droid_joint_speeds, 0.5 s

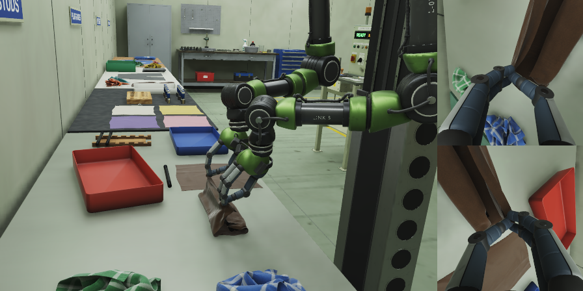R joints -22 -18 104 10 -86 30, 390 -105 918, 58 3 -82, 80 -21 56, 0, tips 0 -3 145, 12 4 146, -12 3 147. L joints -29 -17 101 10 -84 36, 388 73 913, 58 -2 -81, -80 -21 -57, 0, tips 0 5 145, 12 -1 147, -12 -4 148. Torso joints 832. Base. Camera 609 937 1316, -21 -93 -29, -98 21 4

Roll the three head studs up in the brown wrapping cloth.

[0.07, 0.08, 0.10, 0.05, -0.27, -0.01, 1.00, 0.000, 0.000, 0.000, 0.000, 0.000, 0.000, 0.000, 0.000, 0.000, 0.09, 0.09, 0.09, 0.07, -0.28, -0.03, 1.00, 0.000, 0.000, 0.000, 0.000, 0.000, 0.000, 0.000, 0.000, 0.000, 0.000, 0.000, 0.000, 0.000]
